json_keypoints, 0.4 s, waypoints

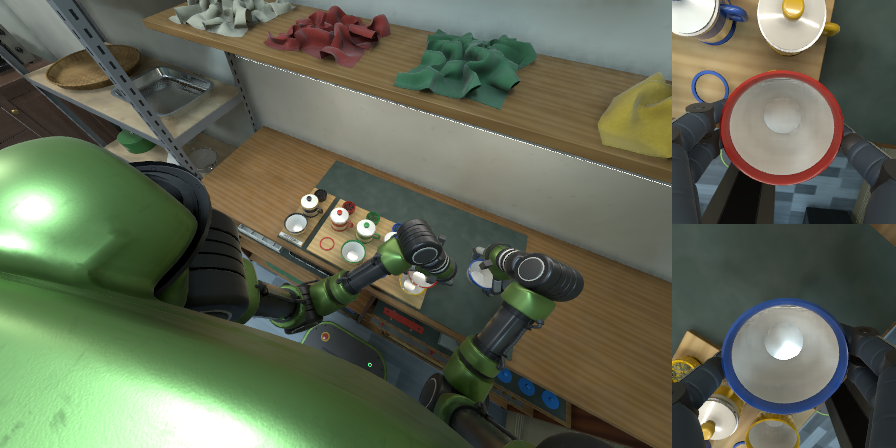R 485 -240 989, 12 -13 -98, -77 -64 0, 70, tips 0 -43 145, 12 43 147, -12 44 147. L 398 -87 993, 17 0 -98, 5 -100 1, 72, tips 0 44 145, 12 -46 146, -12 -45 147. Base. Camera 92 32 1630, 45 25 -86, 49 -87 0
{"right": {"points": [471.1, -224.3, 1107.6, 519.2, -211.6, 989.5, 450.5, -269.3, 989.4], "thumb": [0.0, -43.3, 145.2], "index": [11.5, 43.3, 146.5], "middle": [-11.5, 43.7, 146.6]}, "left": {"points": [376.7, -86.8, 1110.8, 399.8, -132.3, 992.9, 395.4, -40.8, 992.3], "thumb": [0.0, 43.6, 144.8], "index": [11.5, -45.6, 146.3], "middle": [-11.5, -44.5, 146.7]}, "base": [0.0, 0.0, 0.000]}

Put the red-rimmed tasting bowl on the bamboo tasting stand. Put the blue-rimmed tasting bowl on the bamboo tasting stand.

{"right": {"points": [432.1, -108.2, 1112.1, 473.0, -95.5, 993.9, 421.5, -149.6, 993.9], "thumb": [0.0, -30.4, 144.2], "index": [11.5, 32.0, 145.6], "middle": [-11.5, 31.8, 145.7]}, "left": {"points": [378.9, 43.3, 1112.0, 413.4, 17.7, 993.7, 382.6, 86.9, 994.0], "thumb": [0.0, 30.9, 143.4], "index": [11.5, -31.9, 145.4], "middle": [-11.5, -32.8, 145.9]}, "base": [0.0, -0.2, 0.000]}
